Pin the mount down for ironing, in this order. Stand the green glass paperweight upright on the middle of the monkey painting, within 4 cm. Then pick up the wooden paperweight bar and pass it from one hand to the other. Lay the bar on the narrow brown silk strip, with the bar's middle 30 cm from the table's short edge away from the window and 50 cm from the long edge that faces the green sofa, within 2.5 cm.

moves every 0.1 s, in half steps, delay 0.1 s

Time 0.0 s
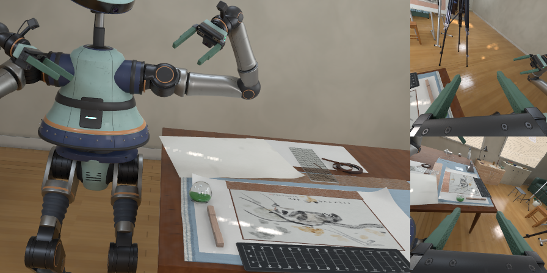C518 R414581597589538475482478404080e328622615 L496556612447544427416462538080e551591686

hold
R500494500 L500494500
R500482500e500482500 L500480500e500480500
R500464500e500464500 L500464500e500466497
R500452500e501452499 L500454500e500452503
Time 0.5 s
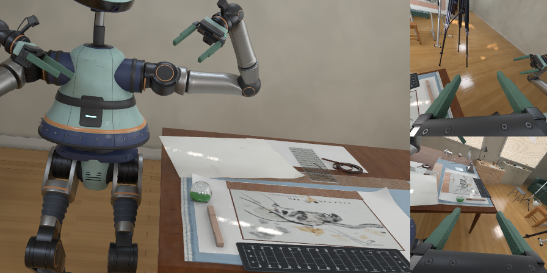C518 R414578597589538475482478404080e328620615 L497553612448544427416462538080e551589686

R500452500e501452496 L500452500e499448510
R500456500e501456499 L500454500e499450507
R500460500e500460500 L500460500e500460500
R500468500e499468504 L500468500e501474490
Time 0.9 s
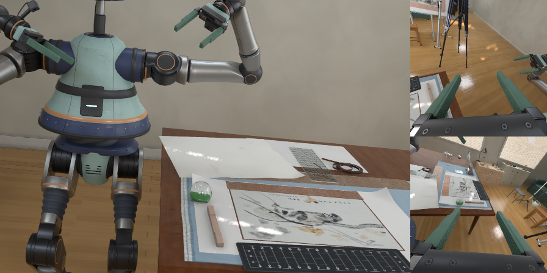C518 R414567597589538475482478404080e328610614 L497543612448544427416462538080e551578687

R500484500e499484507 Le501492484
Re499496504
hold
hold
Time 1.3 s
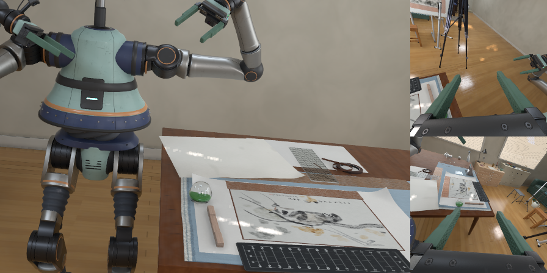C518 R414564597589538475482478404080e328605616 L496540612447544427416462538080e551575685

hold
L506518497501498499500
L510542493503494494500
L515570490505492491500
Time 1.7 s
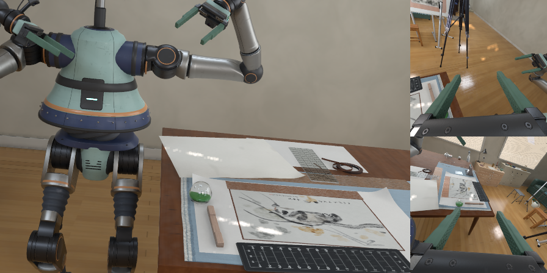C518 R414564597589538475482478404080e328605615 L497543612449545427415463537080e551576684

L519590488505488489500
L524602487507486487500
L526606484508486486500
L526604484508486486500e472584495
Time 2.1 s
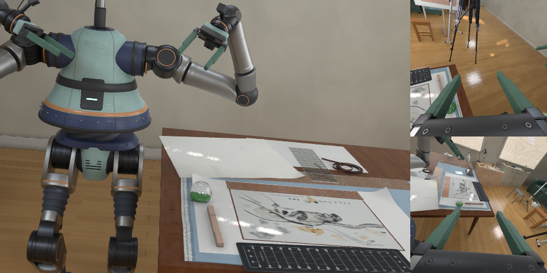C518 R414564597589538475482478404080e328605615 L502563609459552425409469528080e549595675

L526604484508488486500e472576521
L528606485508488486500e474566545
L528606485508486486500e470562549
L528604485508486486500
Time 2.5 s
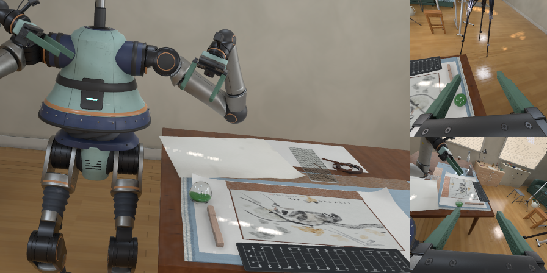C518 R414564597589538475482478404080e328605615 L508586605472560425404477517080e542612678

L528604485508486486500
L528606485507486487500
L525604485507486487500
L522604488508486486500
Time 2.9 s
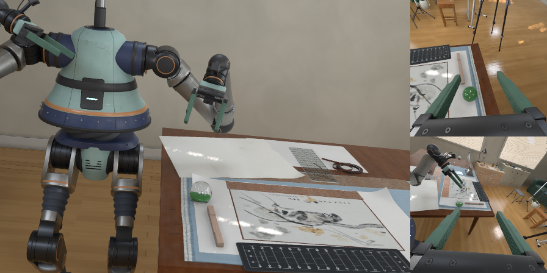C518 R414564597589538475482478404080e328605615 L514609602486566426401486506080e533626687

L520604491508486486500
L518600492507486487500
L515592495505488489500
L513570495505492491500
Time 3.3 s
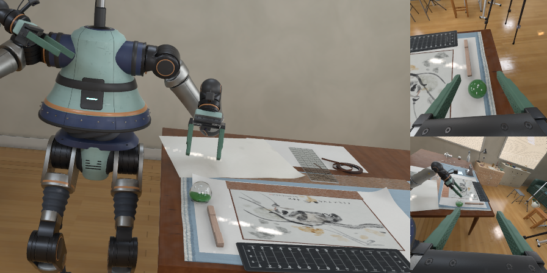C518 R414564597589538475482478404080e328605615 L518632600500570429400496496080e523633698

L508546497503494494500
L506524500503496497500
hold
hold
